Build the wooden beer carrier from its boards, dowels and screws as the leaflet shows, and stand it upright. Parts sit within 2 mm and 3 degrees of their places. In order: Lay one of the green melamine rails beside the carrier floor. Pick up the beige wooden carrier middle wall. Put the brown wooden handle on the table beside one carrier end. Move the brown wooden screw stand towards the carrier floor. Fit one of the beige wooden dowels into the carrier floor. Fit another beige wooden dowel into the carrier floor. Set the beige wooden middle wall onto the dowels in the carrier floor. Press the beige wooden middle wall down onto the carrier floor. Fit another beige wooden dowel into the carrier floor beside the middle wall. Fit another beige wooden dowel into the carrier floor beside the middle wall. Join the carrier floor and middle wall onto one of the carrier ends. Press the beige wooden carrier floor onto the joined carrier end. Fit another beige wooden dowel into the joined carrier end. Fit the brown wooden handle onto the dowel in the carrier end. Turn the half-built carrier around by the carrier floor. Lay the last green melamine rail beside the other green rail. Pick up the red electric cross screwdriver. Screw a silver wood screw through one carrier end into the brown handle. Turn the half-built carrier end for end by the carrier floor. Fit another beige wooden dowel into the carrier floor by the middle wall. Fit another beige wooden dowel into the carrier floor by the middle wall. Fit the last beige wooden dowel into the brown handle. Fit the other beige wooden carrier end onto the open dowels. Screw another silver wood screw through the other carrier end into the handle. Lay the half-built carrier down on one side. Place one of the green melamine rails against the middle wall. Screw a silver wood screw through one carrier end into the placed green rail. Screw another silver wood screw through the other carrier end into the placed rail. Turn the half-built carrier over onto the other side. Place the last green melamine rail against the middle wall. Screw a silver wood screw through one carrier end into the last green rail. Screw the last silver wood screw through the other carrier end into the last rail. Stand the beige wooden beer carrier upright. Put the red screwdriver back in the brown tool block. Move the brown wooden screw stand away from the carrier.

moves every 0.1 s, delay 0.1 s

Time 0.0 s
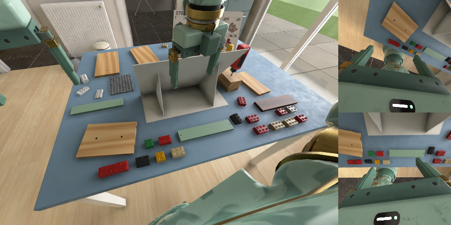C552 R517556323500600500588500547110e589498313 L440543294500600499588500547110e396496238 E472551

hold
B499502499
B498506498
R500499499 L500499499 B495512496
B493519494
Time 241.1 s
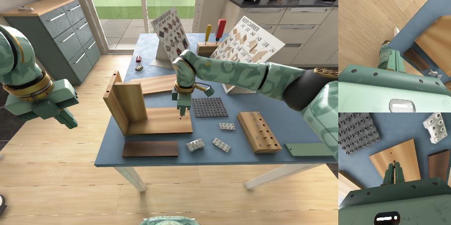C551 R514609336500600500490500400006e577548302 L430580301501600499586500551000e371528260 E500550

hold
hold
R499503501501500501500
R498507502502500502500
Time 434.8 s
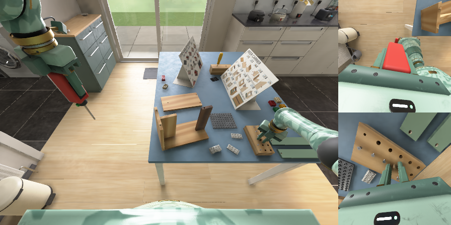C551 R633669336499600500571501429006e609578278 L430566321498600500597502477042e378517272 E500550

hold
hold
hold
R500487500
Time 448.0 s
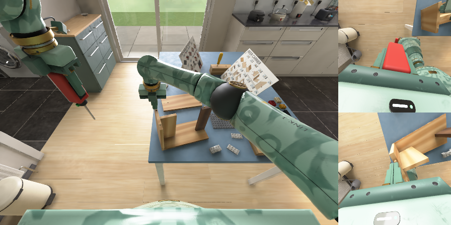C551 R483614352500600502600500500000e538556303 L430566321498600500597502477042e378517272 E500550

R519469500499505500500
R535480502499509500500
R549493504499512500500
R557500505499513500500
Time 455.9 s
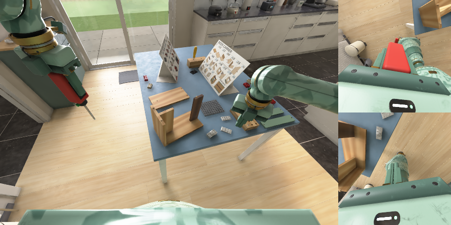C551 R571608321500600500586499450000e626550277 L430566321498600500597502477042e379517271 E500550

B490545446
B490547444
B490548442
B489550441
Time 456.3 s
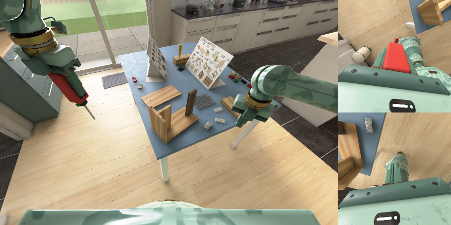C551 R571608321500600500586499450000e627550277 L430566321498600500597502477042e379517271 E500550

B489551439
B489553438
B489553437
B488554436
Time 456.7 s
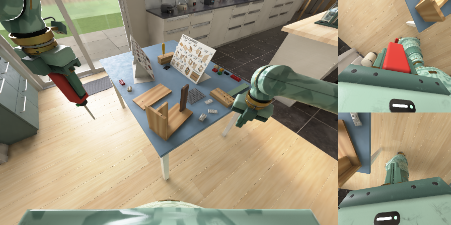C551 R571608321500600500586499450000e625550274 L430566321498600500597502477042e378517273 E500550

B488555435
B488555434
B489555434
B489555435
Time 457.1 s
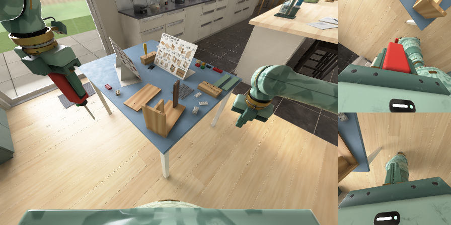C551 R571608322500600500586499450000e627550278 L430566321498600500597502477042e379517271 E500550

B489555436
B488554436
B489553436
B489553437
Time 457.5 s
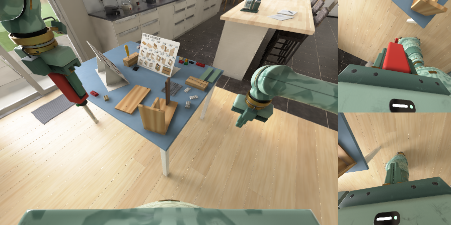C551 R571608322500600500586499450000e625550274 L430566321498600500597502477042e378517273 E500550

B489552439
B489550440
B489549442
B490547444
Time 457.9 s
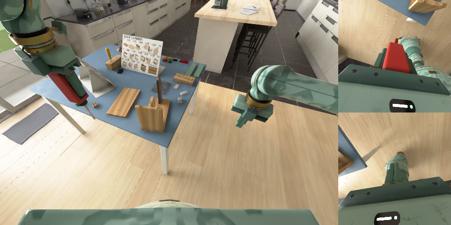C551 R571608321501600500586499450000e627550277 L430566321498600500597502477042e380517271 E500550

B490545446
B490543448
B491541451
B491540453
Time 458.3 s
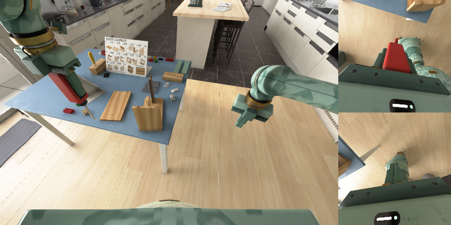C551 R571608321501600500586499450000e627550277 L430566321498600500597502477042e379517271 E500550

B492537457
B492534460
B493531463
B493528466
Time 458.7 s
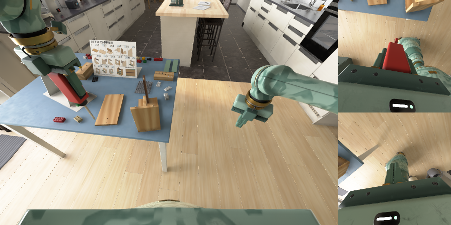C551 R571608321501600500586499450000e626550274 L430566321498600500597502477042e378517273 E500550

B494526469
B494523472
B495520476
B496516480
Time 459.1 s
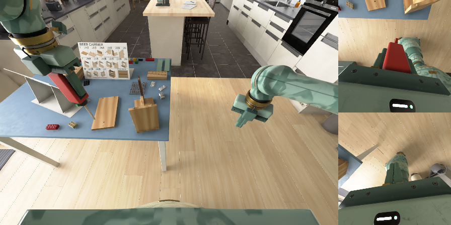C551 R571608321501600500586499450000e626550274 L430566321498600500597502477042e378517273 E500550

B497513484
B497510488
B498507492
hold
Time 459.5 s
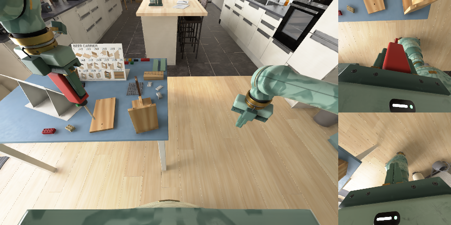C551 R571608321501600500586499450000e626550274 L430566321498600500597502477042e378517272 E500550

B501501500
B502502503
B504504505
R499499499 B507506508
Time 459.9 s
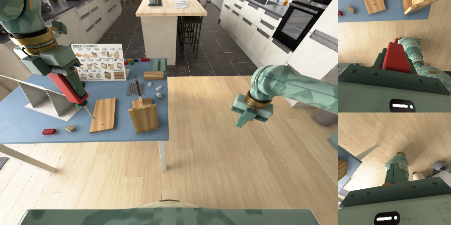C551 R571608321500600500587499450000e625550274 L430566321498600500597502477042e377517273 E500550

B510509510
B512511513
B513512516
B515514518
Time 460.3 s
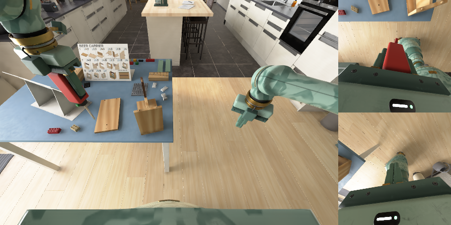C551 R571608321500600500586499450000e625550274 L430566321498600500597502477042e378517272 E500550

B518516520
B520518522
B521520524
B523522526
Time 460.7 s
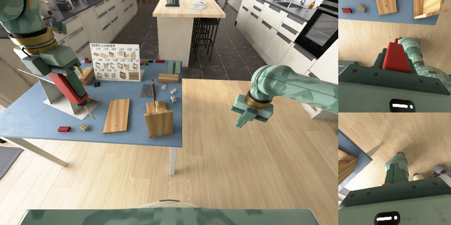C551 R571608321500600500586499450000e627550271 L430566321498600500597502477042e379517272 E500550

B525523528
B526524530
B527525531
B528527533
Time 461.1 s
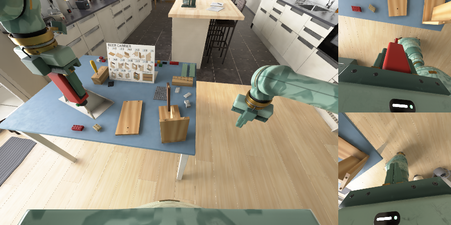C551 R571608321500600500586499450000e625550274 L430566321498600500597502477042e378517273 E500550

B529528534
B529528534
B530529534
B531529535
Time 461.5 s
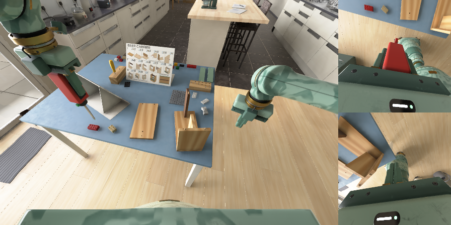C551 R571608321501600500586499450000e625550274 L430566321498600500597502477042e378517273 E500550

B531529536
B531529536
B531530535
B530529535
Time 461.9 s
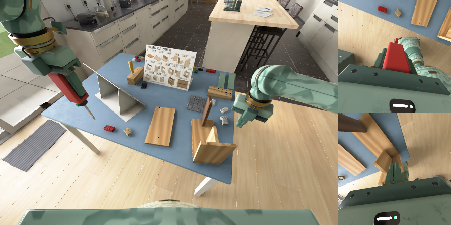C551 R571608321501600499586499450000e627550270 L430566321498600500597502477042e380517272 E500550

B530528535
B529528534
B528527532
B528526531
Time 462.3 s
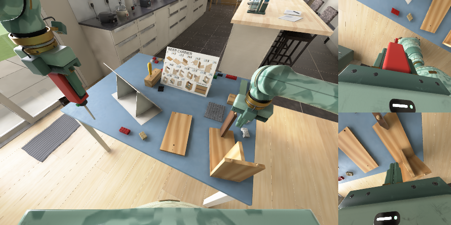C551 R571608321501600499586499450000e627550271 L430566321498600500597502477042e380517272 E500550

B527525531
B525524530
B523522527
B522521525
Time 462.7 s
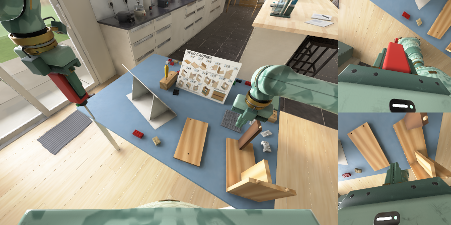C551 R571608321501600499586499450000e626550273 L430566321498600500597502477042e378517272 E500550

B521519524
B519518522
B517516519
B515514516
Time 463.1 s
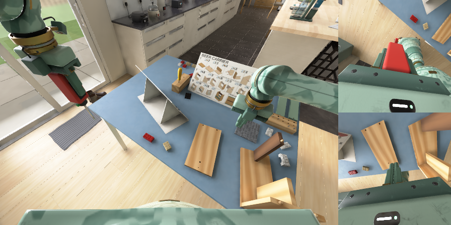C551 R571608321501600499586499450000e626550273 L430566321498600500597502477042e378517272 E500550

B513512515
B511509512
B509507509
B506506507
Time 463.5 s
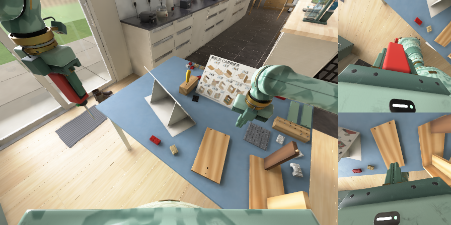C551 R571608321501600500586499450000e626550273 L430566321499600500597502477042e379517272 E500550

B503504505
hold
hold
hold
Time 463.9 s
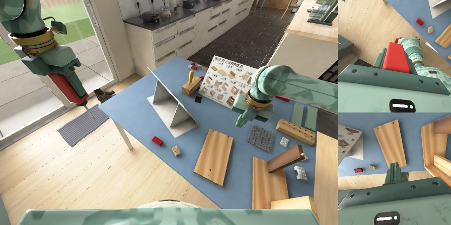C551 R571608321501600500586499450000e625550274 L430566321498600500597502477042e378517273 E500550

hold
hold
hold
hold
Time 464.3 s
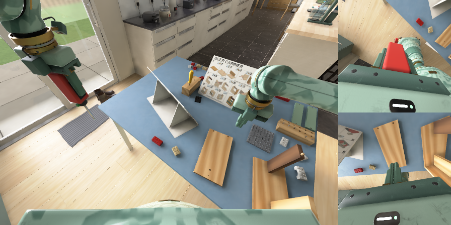C551 R571608321501600500586499450000e625550274 L430566321498600500597502477042e378517273 E500550

hold
hold
hold
R503510508503500499540
R507522517505499497540
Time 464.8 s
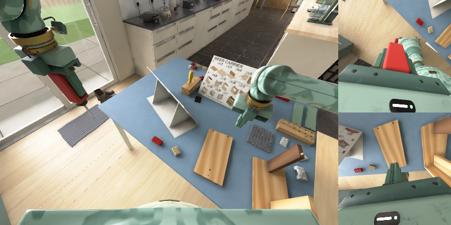C551 R571608321501600500586499450000e625550274 L430566321498600500597502477042e378517272 E500550

R511533525507499496540
R512539530509499495540
R513543533511498495500
R513543533511498495500
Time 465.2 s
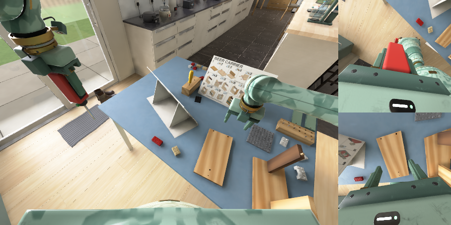C551 R575621331506599508587499451080e623557275 L430566321498600500597502477042e378517272 E500550

R514543533511499495500
R514543534511499494500
R513543534512498494500
R513542533512498495500
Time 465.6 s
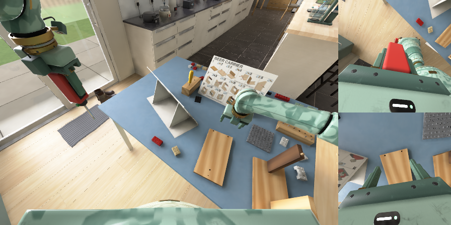C551 R581642347514596524588499452080e615569279 L430566321498600500597502477042e378517273 E500550

R512543529510498495500
R509543523508499496500
R505538514506499497500
R502530505
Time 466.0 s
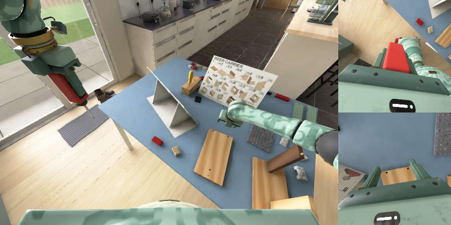C551 R585658358519592535589500454080e607577281 L430566321498600500597502477042e378517273 E500550

R501517500
hold
hold
hold
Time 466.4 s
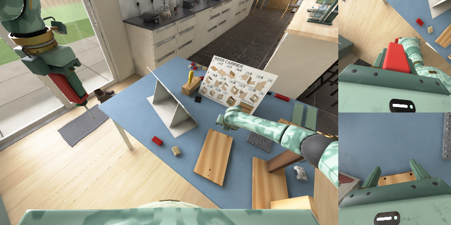C551 R586666359520591538589500454080e603581282 L430566321498600500597502477042e378517273 E500550

R499509499
R499518498
R499522497e488508503
R497520495
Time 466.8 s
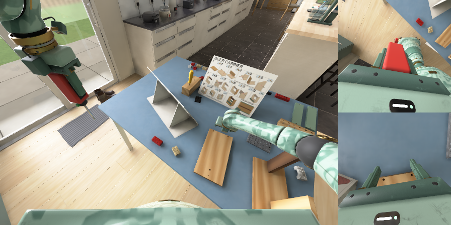C551 R585671359520591538589500454080e601583282 L430566321498600500597502477042e378517273 E500550

R493512487
R488505478
R487501474
R486501472
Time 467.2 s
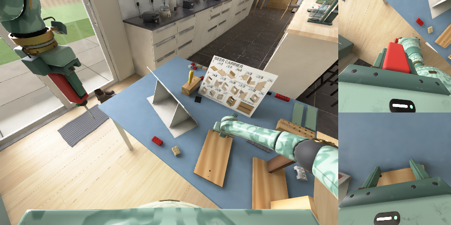C551 R581676351520590538589500454080e602585279 L430566321498600500597502477042e378517273 E500550

R486501472
R486501472
R485502472499500501500e507502491
R486501472e506502492
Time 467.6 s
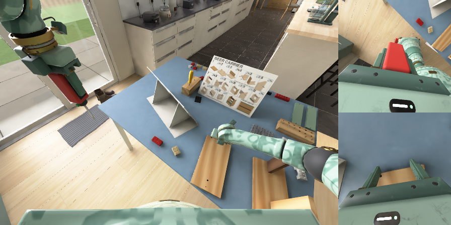C551 R576676342520590538589500454080e605586275 L430566321498600500597502477042e378517272 E500550

R486501472e505503492
R486501472
R485502471
R485501471
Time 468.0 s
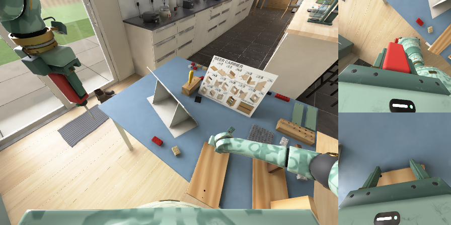C551 R570676331520590538589500454080e607587271 L430566321498600500597502477042e378517272 E500550

R486502471499501500500
R486501473
R486501473
R488501476499500501500e500504495
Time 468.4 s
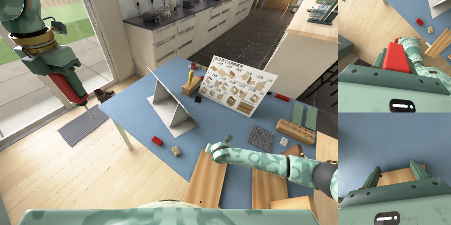C551 R565676320520590538588500453080e608590267 L430566321498600500597502477042e378517272 E500550

R493501485
hold
hold
hold
R500500499
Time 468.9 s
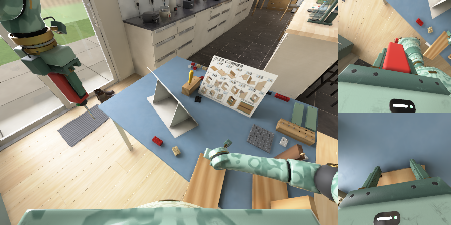C551 R562676315520591538588500453080e608591265 L430565321498600500597502477042e378517272 E500550

R500494500
R501482502
R504468506499500500500
R505459507498500501500
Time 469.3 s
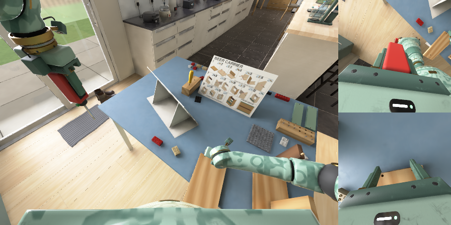C551 R562671315519591537588500453080e609590265 L430565321498600500597502477042e378517273 E500550

R506453507495500502500e517475507
R507449506492500504500
R508446506490501505500
R508446505489501505500
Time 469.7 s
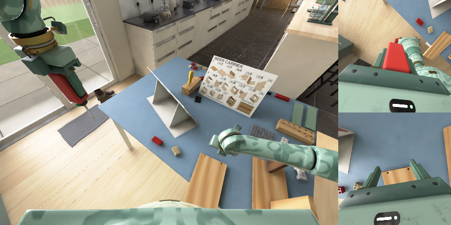C551 R565648318514595528588500453080e618577268 L430566321498600500597502477042e378517273 E500550

R508445505488500506500
R508445505488500506500
R508445505488500506500
R508446504489500505500
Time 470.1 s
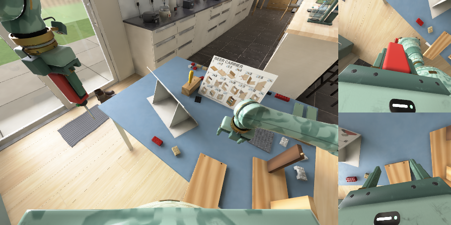C551 R568628320507599514588500453080e622568269 L430566321498600500597502477042e378517273 E500550

R506451504490500505500
R505461503492500504500
R503474502494500503500
R502488501
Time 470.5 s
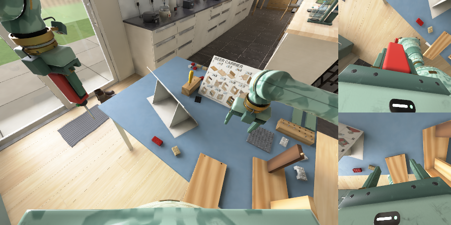C551 R571609321500600502589501454080e625557272 L430566321498600500597502477042e378517273 E500550

hold
hold
hold
B500501498
B498503493
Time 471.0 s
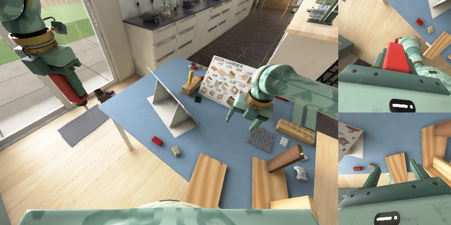C551 R571608322500600500589500454080e625556273 L430566321498600500597502477042e378517273 E500550

B496506486
B495509478
B493512470
B492515463
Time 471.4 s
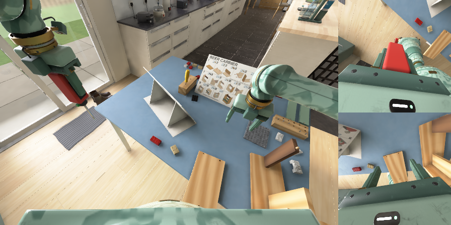C551 R571608322500600500589500454080e625556273 L430566321498600500597502477042e378517272 E500550

B490518456
B489521449
B487524443
B486526438
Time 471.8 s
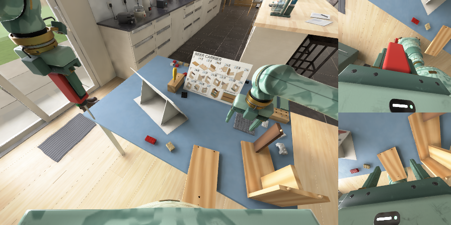C551 R571608322500600500589500454080e625556273 L430566321498600500597502477042e378517273 E500550

B485528432
B485530427
B484532423
B483534420
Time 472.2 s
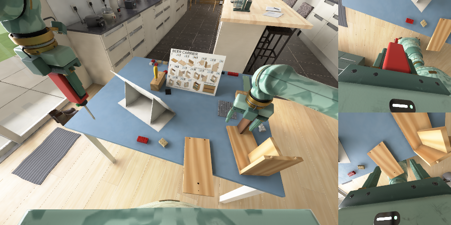C551 R571608322500600500589500454080e625556277 L430566321498600500597502477042e378517270 E500550

B482535417
B482536415
B482536414
B482536413
